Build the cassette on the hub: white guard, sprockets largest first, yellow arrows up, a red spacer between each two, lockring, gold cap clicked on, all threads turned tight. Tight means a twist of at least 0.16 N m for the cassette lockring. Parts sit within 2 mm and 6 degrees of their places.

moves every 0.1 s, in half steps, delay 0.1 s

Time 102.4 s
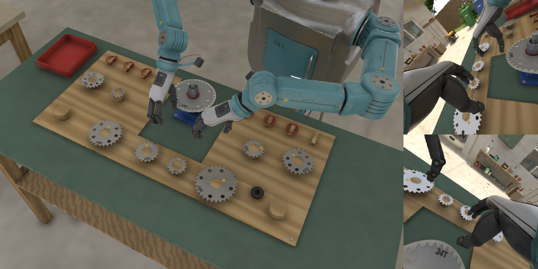C552 R478713433511599492443500418062t516508625i524585625m507585625e473647530 L512706408495599513598502522062t515491624i524415625m506415625e609662406

R568532391495516495500 L537554383506460499500
R566534390497516495500 L534558384506460499500
R561536396497514495500e572538398 L534556388506462501500
R557536405495512495500e574542410 L531554400506466501500
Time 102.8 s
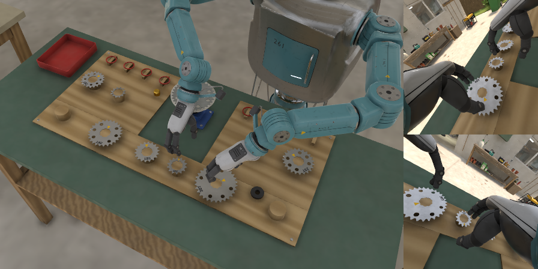C552 R492720409514598489434501425062t516508625i524585625m506585625e484653505 L519718383491598516587500550062t515491624i524415625m506415625e615668404

R539536436496510497500e556538441 L521550433502476500500
R518536469 L508542469500488500500
R502522490 L502522490
R498508498
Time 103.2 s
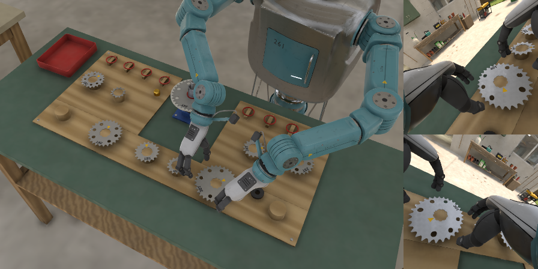C552 R500728397516598487430502428062t516508625i524585625m506585625e497661492 L523728371488598517578499562062t515491624i524415625m506415625e616673404

R498500500498500500500
hold
R498500500
hold
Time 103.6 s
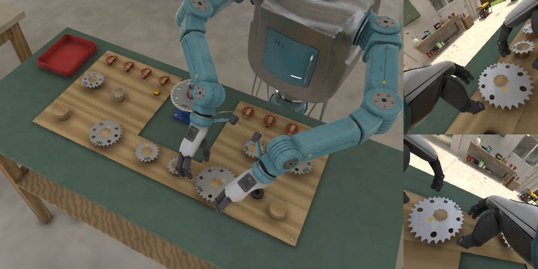C552 R500728397516598486430501428062t516508625i524585625m506585625e497662491 L523728371488598517579499562062t515491624i524415625m506415625e616674404

L498500502
hold
hold
hold
R500508500 L500504500
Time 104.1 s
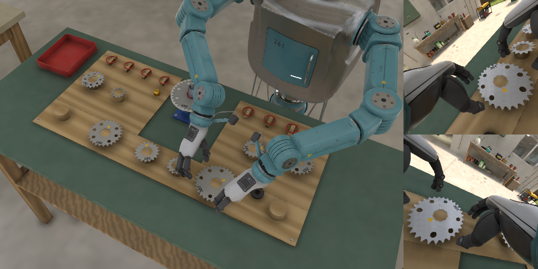C552 R500728397516598486430501428062t516508625i524585625m506585625e497662491 L523728371488598517579499562062t515491624i524415625m506415625e615674404

R500516500 L500510500
R502524500 L500516500
R502524500 L502520500
R502524500 L502522500
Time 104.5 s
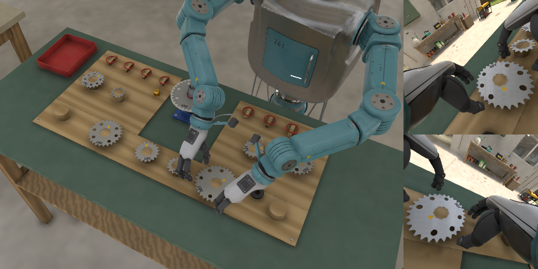C552 R500732397516598486430501428062t516508625i524585625m506585625e497664491 L523731371488598517579499562062t515491624i524415625m506415625e615675404

R500520498 L502522498
R500510498 L500516498
R500502500 L500512500
R502500500 L497508504
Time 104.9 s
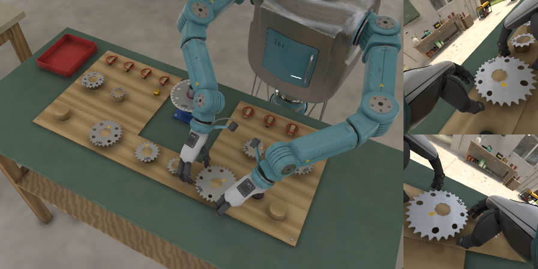C552 R500735397516598486430501428062t516508625i524585625m506585625e497666491 L523734371488598517579499562062t515491624i524415625m506415625e615677405

R503500496 L497504506
R505500495 L495500505
R507500495 L495498505
R507500495 L495498507
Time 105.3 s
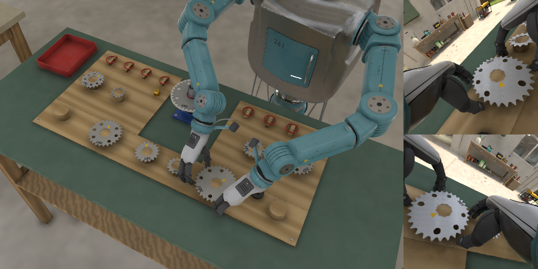C552 R501735396516598486430501428062t516508625i524585625m506585625e498666490 L522735372488598517579499562062t515491624i524415625m506415625e614678405

R507500493 L495500507
R505500493 L497502506
R505500495 L497500506e496492499
R503492496 L497492504
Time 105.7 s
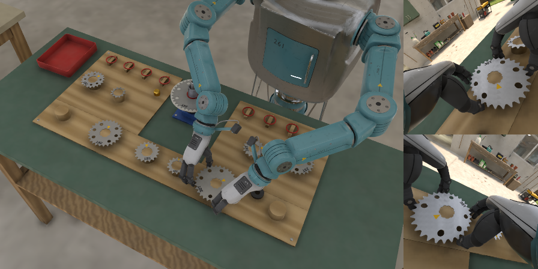C552 R502735395516598486430501428062t515508625i524585625m506585625e499667489 L522735373488598517579499562062t515492624i524415625m506415625e614678405

R502482498 L498480502
R500470500t501501500 L500472502
R502466500e500474502 L500466502
R500470500 L500470502t502500500i500501500
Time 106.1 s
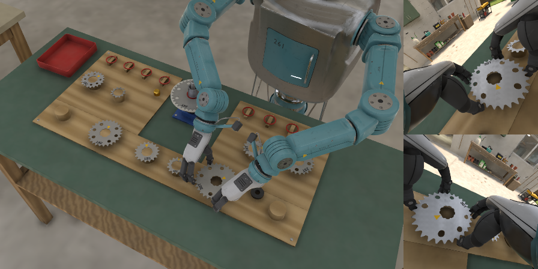C552 R502731395516598486430501428063t514508624i523585625m506585625e499665489 L521731373488598517579499562062t514492624i524414625m506415625e614675404

R502478500 L500476500
R500488500i501500500 L498488500
hold
Rt502502499 Lt502499500
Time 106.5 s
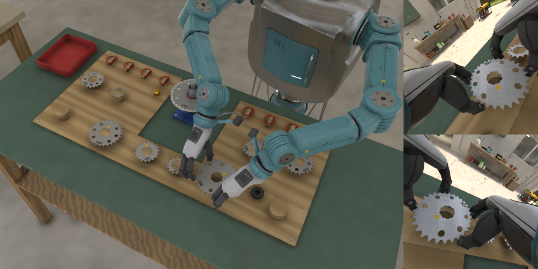C552 R502727395516598486430501428063t514508624i524586625m506585625e499662490 L521727373488598517579499562063t514492624i524415625m506415625e615673404

R502500498
R502498500t502501500 L500498502500498500500
R499492508500498500500 L500492512500496500500
R495484517500494500500 L497484524500494500500
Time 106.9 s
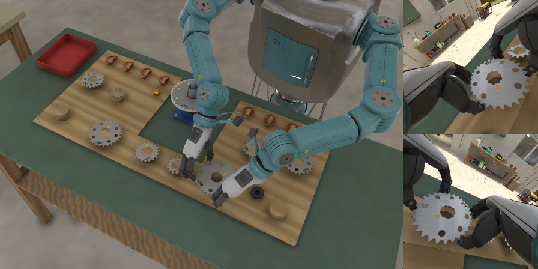C552 R502727395516598486430501428062t514509624i524586625m506585625e499662490 L521726374488598517578499563062t515492624i524415625m506415625e615673404

R487468534500488500500 L496470544500488500500
R482454550500484500500t503501500 L492456564500482500500
R478444563500480500500 L491444580500480500500t503498500e504450501
R475440568500476500500t503501501i500499501 L491438590502478500500
